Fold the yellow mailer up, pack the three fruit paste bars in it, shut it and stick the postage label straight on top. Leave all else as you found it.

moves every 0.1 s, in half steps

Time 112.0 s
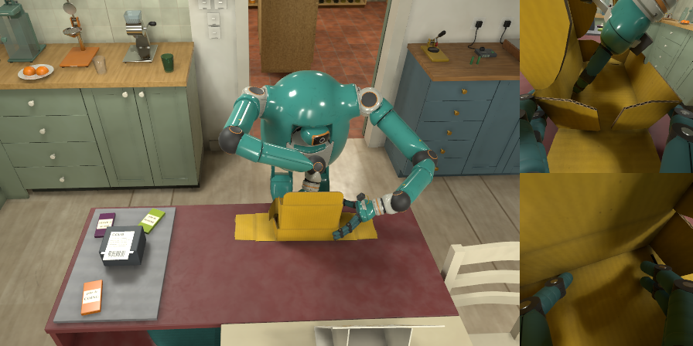C540 R536773497480583448404494527090t500446645i512553647m488554647e477703534 L565766506407537503503499600126t500586639i512416640m488418643e661749566

Lt500497502m500513507
Li500504503m500513506
Rm500493501 Lt500496502i500502501m500511504
hold
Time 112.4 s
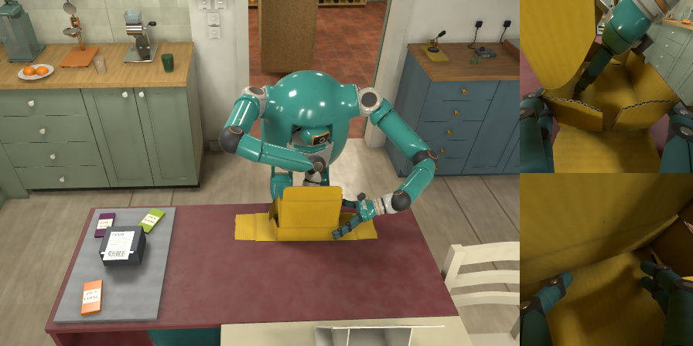C540 R536773497480583448404494527090t500446645i512553647m488554647e477703534 L565765505407537502502499600126t500586639i512420643m488423646e662749566

Lm500497497
Li500502502m500494496
Li500504503m500492495
Lt500498501i500507504m500494496
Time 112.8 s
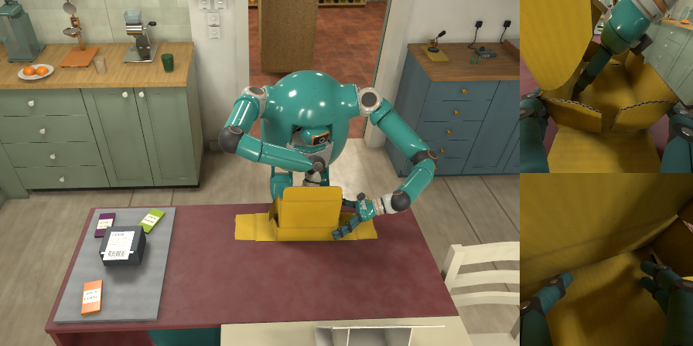C540 R536773497480583448404494527090t500445645i512553647m488554646e476703534 L565765506407537503503499600126t500585640i512418643m488420643e661749566

Rm500493502 Lm500500501
Lm500503502
hold
Rm500492502 Lt500499501m500504502
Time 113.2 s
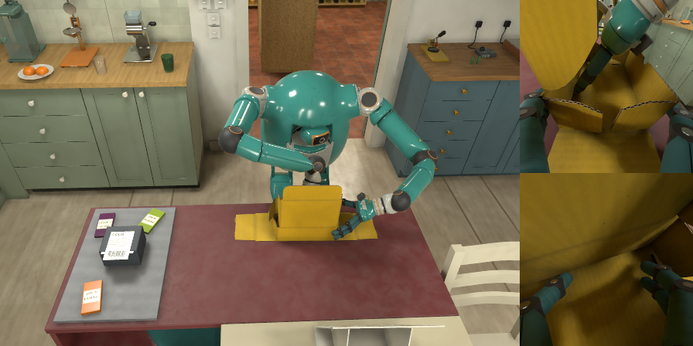C540 R536773497480583448404494527090t500446645i512553647m488554647e477703534 L565765506407537503502499600126t500585639i512419644m488419643e661749566

Lt500492505m500502501
R497528500
Rt500499501
Li500507503
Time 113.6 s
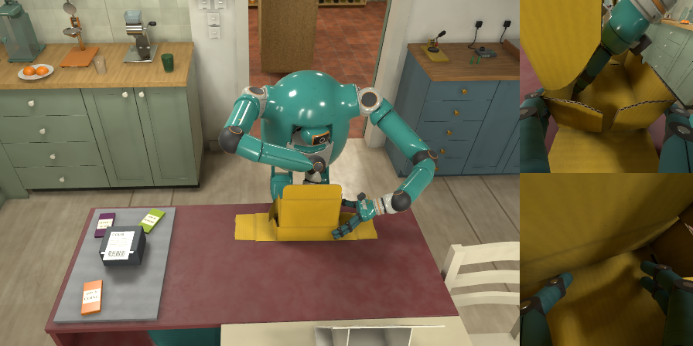C540 R536773497480583448404494527090t500446646i512553647m488554647e477703534 L565765506407537503503499600126t500583641i512420644m488420644e661749566

Rm500492501 Lt500495503
Rt500499500
Rm500491501
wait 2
L493504498500496500500
